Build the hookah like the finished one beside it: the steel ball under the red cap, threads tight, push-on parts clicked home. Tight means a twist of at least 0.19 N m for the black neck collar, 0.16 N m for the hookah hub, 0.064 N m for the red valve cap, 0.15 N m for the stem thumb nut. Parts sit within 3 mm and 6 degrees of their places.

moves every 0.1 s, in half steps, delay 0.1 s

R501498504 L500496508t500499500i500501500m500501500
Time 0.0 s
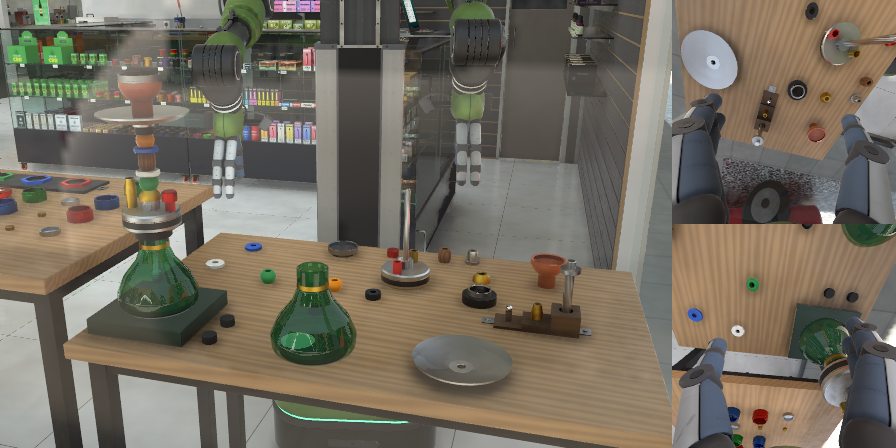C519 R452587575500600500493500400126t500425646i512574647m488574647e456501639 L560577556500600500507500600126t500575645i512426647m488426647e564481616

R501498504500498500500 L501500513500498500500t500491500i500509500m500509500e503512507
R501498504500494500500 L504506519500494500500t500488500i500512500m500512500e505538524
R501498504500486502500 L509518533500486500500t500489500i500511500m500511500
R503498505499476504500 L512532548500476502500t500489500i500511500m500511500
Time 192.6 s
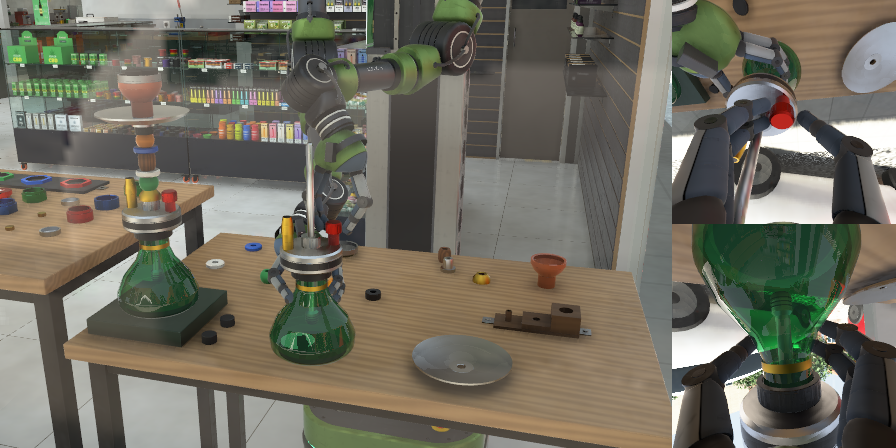C519 R491623522521546414597500523060t500462645i512545646m488535646e491538637 L502592523491598483588499452029t500524645i512477647m488477647e554527600

Lt500497500i500504500m500505500
L500498502500502500500t500496500i500505500
Li500505500m500505500
L502498502500508500500t500496501i500505500m500506500
L502498500500528500500t500496501i500505500m500506500
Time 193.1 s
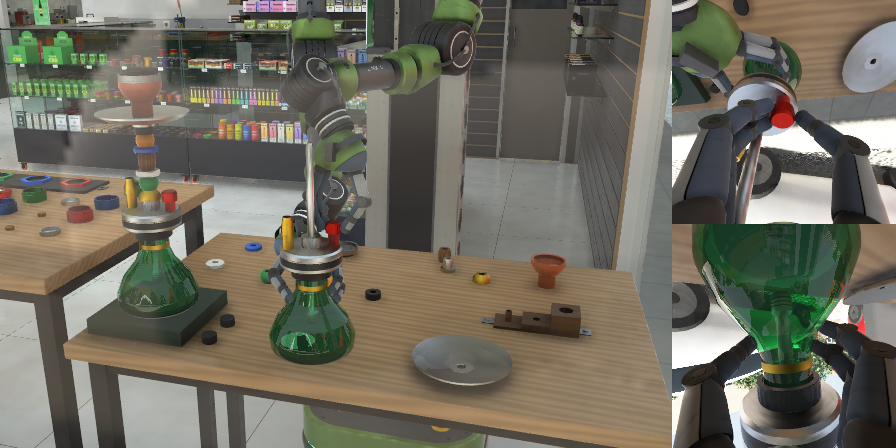C519 R491623522521546414597500523060t500463645i512545646m488535646e491538637 L502592523491598483587499451022t500520645i512481647m488481647e555527600

L504500500500556500500t500499500i500501500m500502500
L504500500500582500500t500495497i500505498m500504498
L504500500500602500500t500490495i500508496m500508496
L502500498500610500500t500487495i500510496m500510496
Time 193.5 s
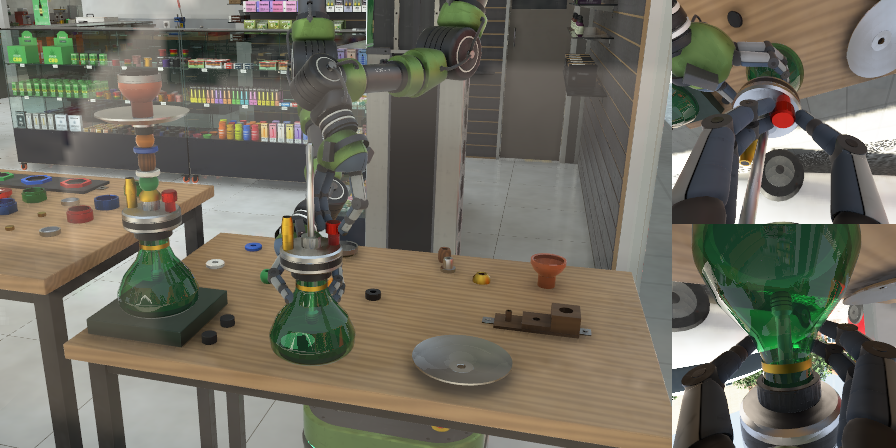C519 R491623522521546414597500523060t500463645i512545646m488535646e491538637 L501592523486598487566500425019t500520645i512483647m488483647e561532604

L502498498500614500500
L502498498498616500500
L502498498498614502500
L500498498498606502500
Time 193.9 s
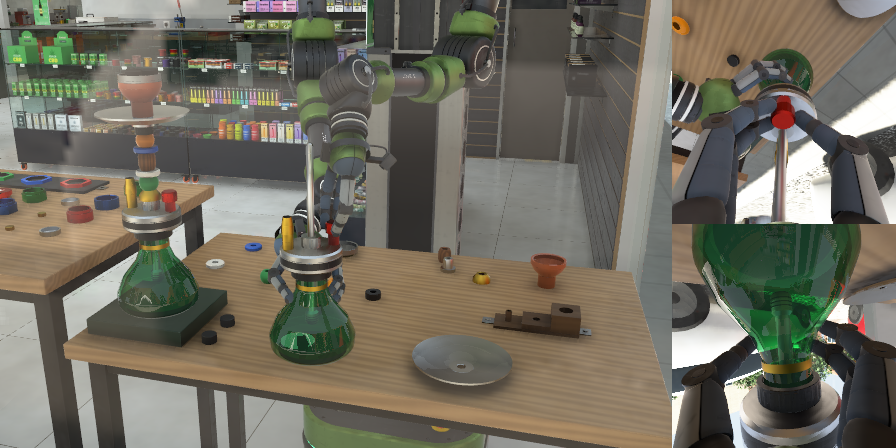C519 R491623522521546414597500523060t500463645i512545646m488535646e491538637 L501592523482598501497500400018t500519645i512484646m488484647e568535606

L500498498498592502500
L500498498498562502500
L500498500500534502500
hold
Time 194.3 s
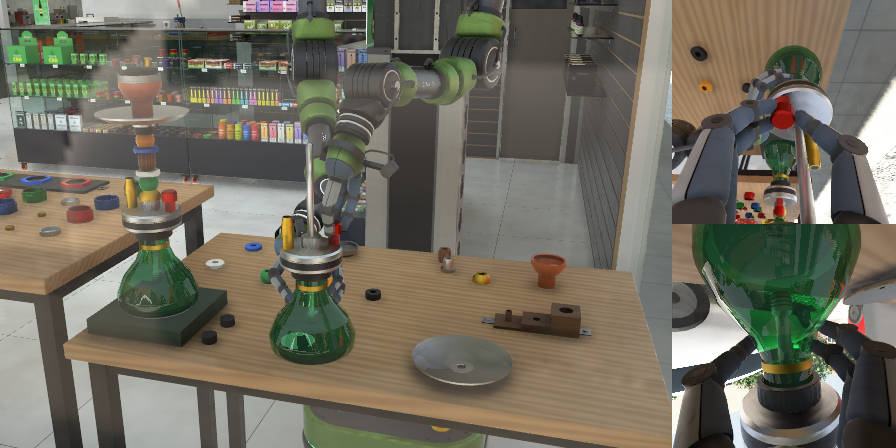C519 R491623522521546414597500523060t500462645i512545646m488535646e491538637 L501592523483598507458500409018t500518645i512483646m488483647e570535604

hold
L502498502500500500500
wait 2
Lt500494498i500505499m500505498
L502498502500494500500t500499500i500500501m500501500
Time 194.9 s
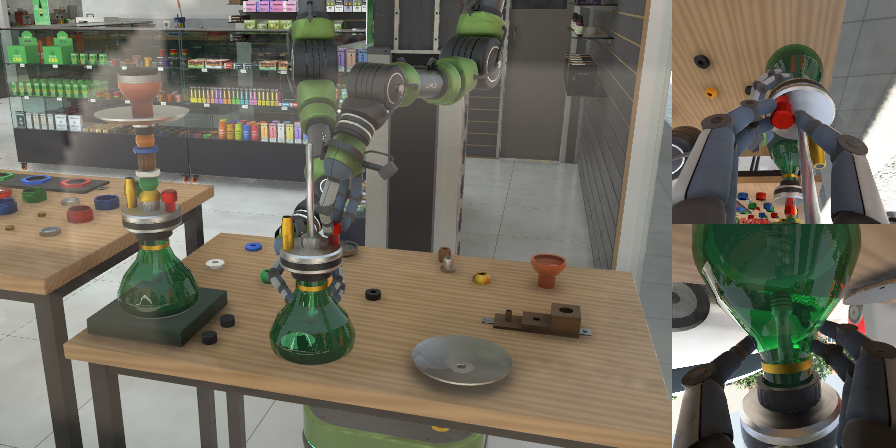C519 R491623522521546414597500523060t500463645i512545646m488535646e491538637 L501592523483598508455500411018t500519645i512483646m488483647e570534604

L502498502500470500500t500502500i500498500m500498500
L502498504500442500500t500503500i500497500m500497500
L502498504500416500500t500504500i500496500m500497500
L502498504498398500500i500497500
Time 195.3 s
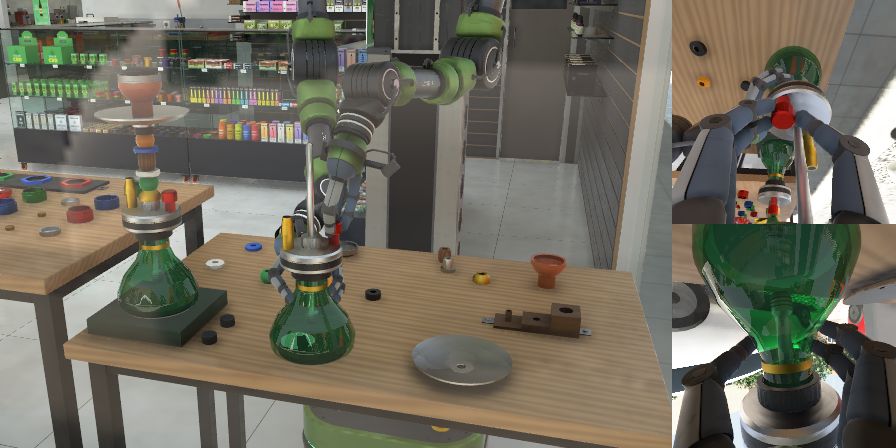C519 R491623522521546414597500523060t500462645i512545646m488535646e491538637 L502592523482598504481501402024t500522645i512481647m488480647e569535606

L500498504498388500500m500498500
L500498504498384500500t500500499i500498500m500497500
L500498502498384500500t500500501
L500498502498386500500t500500501
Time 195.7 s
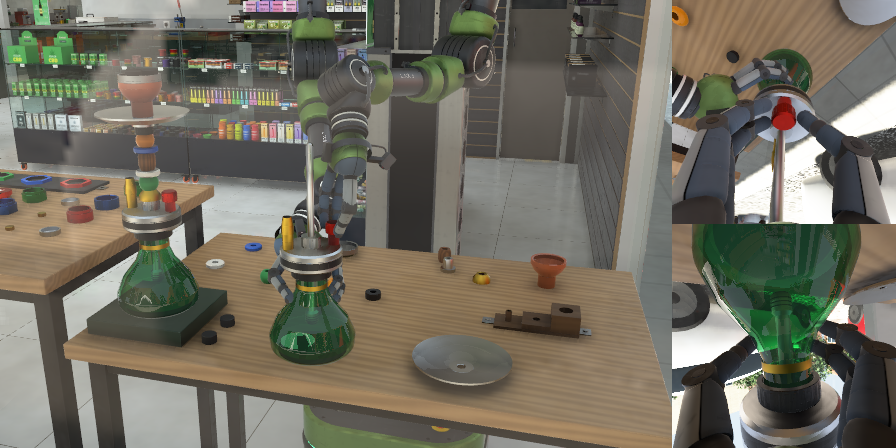C519 R491623522521546414597500523060t500462645i512545646m488535646e491538637 L502593523484598491553500415029t500523645i512478647m488477647e564533605

L498498502498394500500t500501501
L498496502498406498500
L500496502498438498500
L502496502500468498500
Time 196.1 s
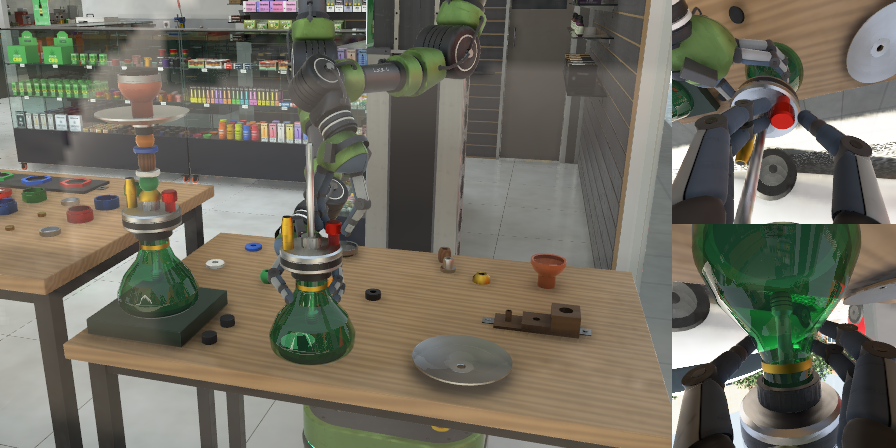C519 R491623522521546414597500523060t500463645i512545646m488535646e491538637 L502592523490598483586499448030t500524646i512478647m488477647e555527600

L502498502500490500500
L502498502
hold
hold
Lt500494500i500505500m500506500
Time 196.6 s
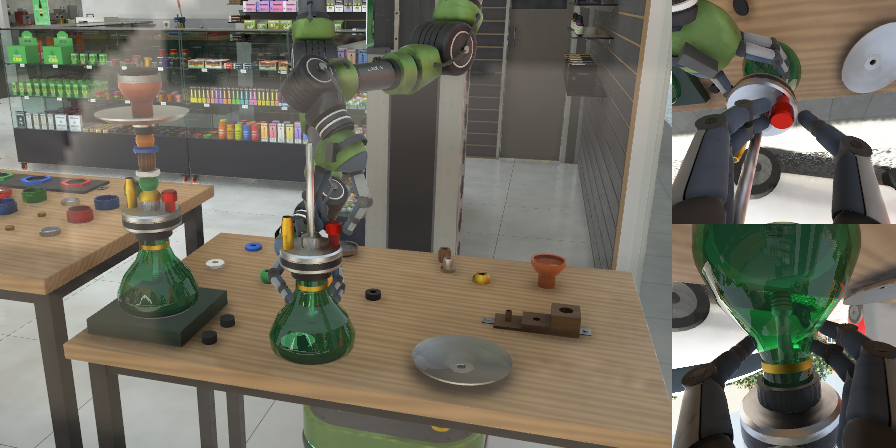C519 R491623522521546414597500523060t500463645i512545646m488535646e491538637 L502592523491598483588499452030t500524646i512478647m488477647e555527600

L500498502500502500500
Lt500494500i500505500m500506500
L500498502500506500500t500494500i500506500m500506500
L502498500500528500500t500496499i500502499m500503499
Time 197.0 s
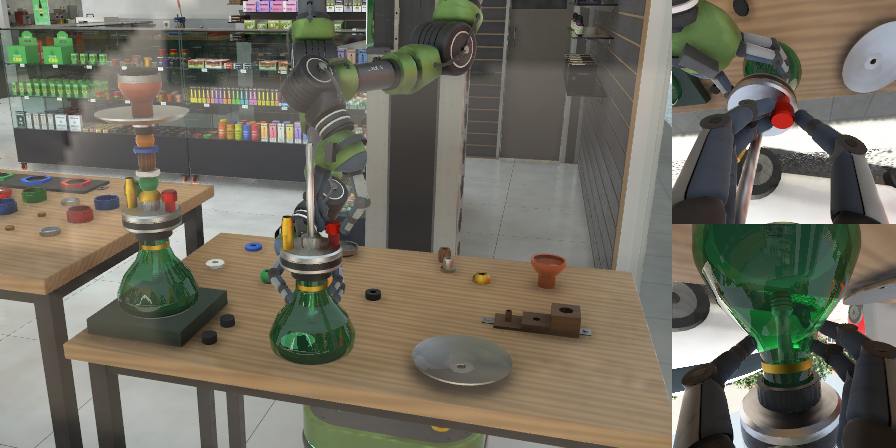C519 R491623522521546414597500523060t500463645i512545646m488535646e491538637 L502592523491598483587499450020t500519647i512482647m488482648e555527600

L502500500500556500500t500491497i500506498m500506498
L502500498500584500500t500487494i500509496m500509496
L502500498500602500500t500486494i500510496m500510496
L502498500500610500500
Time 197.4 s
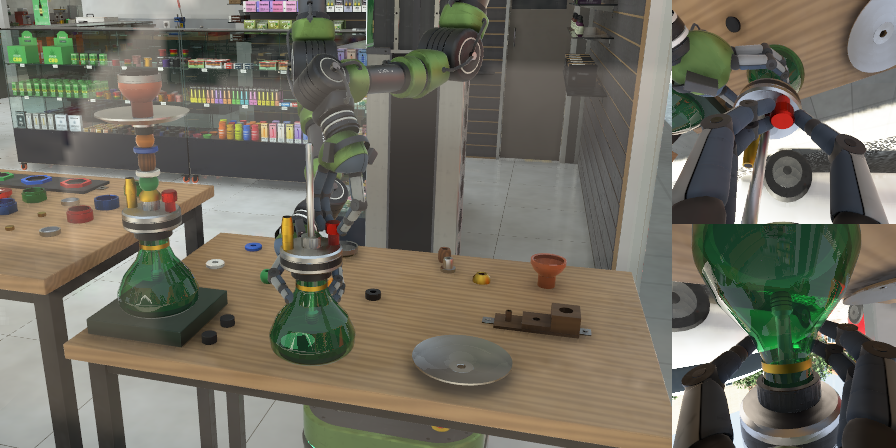C519 R491623522521546414597500523060t500462645i512545646m488535646e491538637 L502592523484598490553500415018t500518645i512483646m488483647e561532604

L502498500500614500500
L500498500498616500500
L500498498498614502500
L500498500498606502500
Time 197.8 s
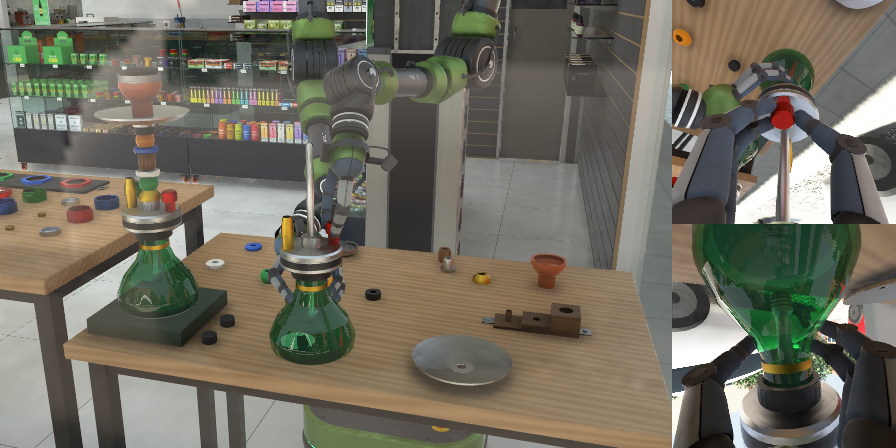C519 R491623522521546414597500523060t500462645i512545646m488535646e491538637 L501592523482598501497500400018t500518645i512483646m488483647e568535606

L500498500500592502500
L500498500498562502500
hold
L502496502500512500500
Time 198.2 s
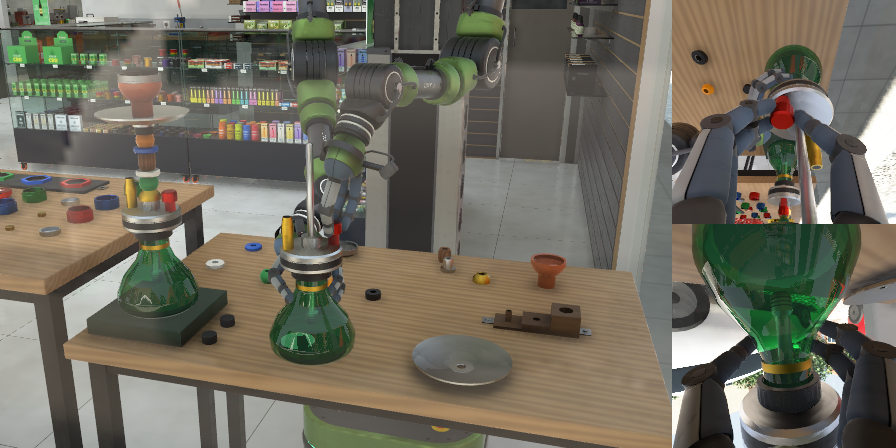C519 R491623522521546414597500523060t500462645i512545646m488535646e491538637 L501593523483598507457499410018t500518645i512483646m488483647e570535604

hold
hold
hold
L502498502500498500500t500493498i500505499m500505499
L502498502500494500500t500499500i500501500m500501500
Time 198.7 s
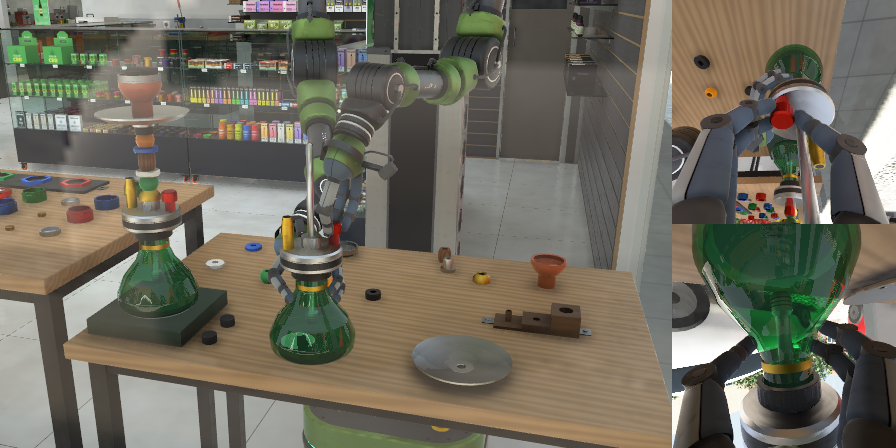C519 R491623522521546414597500523060t500463645i512545646m488535646e491538637 L501592523483598508455500411018t500518645i512483646m488483647e570534604

L502498504500470500500t500502500i500498500m500499500
L502498504500444500500t500503500i500497500m500497500
L502498506500416500500t500503499i500496499m500496499
L502500504498398500500t500503500i500497500
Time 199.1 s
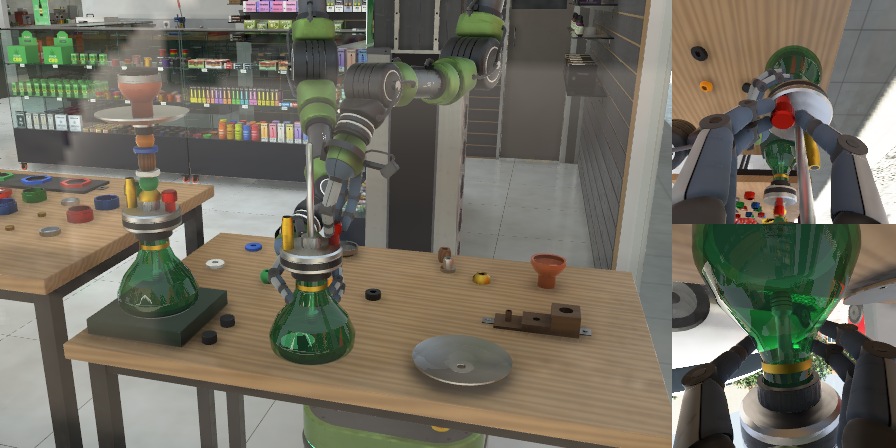C519 R491623522521546414597500523060t500462645i512545646m488535646e491538637 L502592523482598505474500403023t500521646i512481647m488481647e569535606

L502500504498388500500t500502500
L500498502498384500500
L498496502498384500500t500501500i500499500m500499500
L498496502498386500500
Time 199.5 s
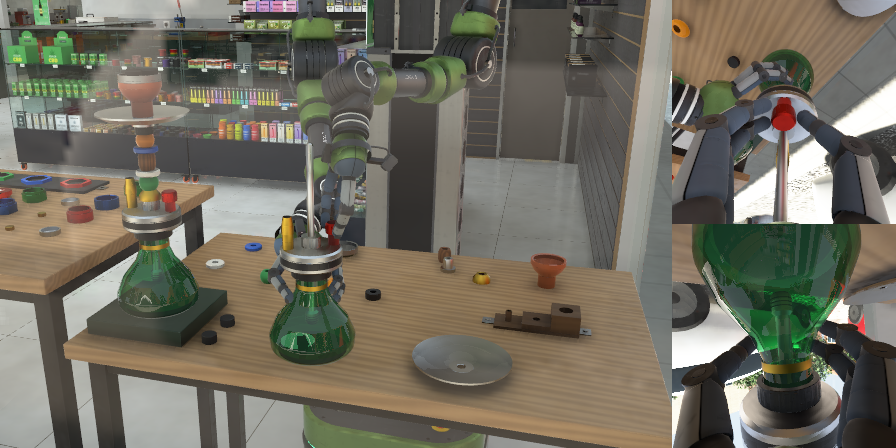C519 R491623522521546414597500523060t500462645i512545646m488535646e491538637 L502593523483598494537501407028t500523646i512478646m488478646e564533605

L500498504498394500500i500499500
L500496504498406500500
L502496502498436498500
hold
